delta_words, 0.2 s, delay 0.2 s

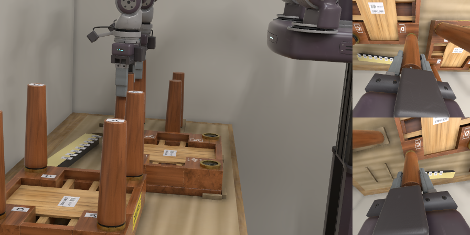R -97 279 1778, 0 100 0, -7 0 -100, 45. L -114 279 1486, 1 100 0, -23 0 -97, 45. Base. Camera 1391, 1 22 97, 100 -6 0

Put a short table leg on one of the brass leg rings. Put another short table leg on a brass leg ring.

R left 1 down 4 away 1 tipaway 0 close 15 L left 1 down 5 near 1 tipright 1 close 15 B500500500
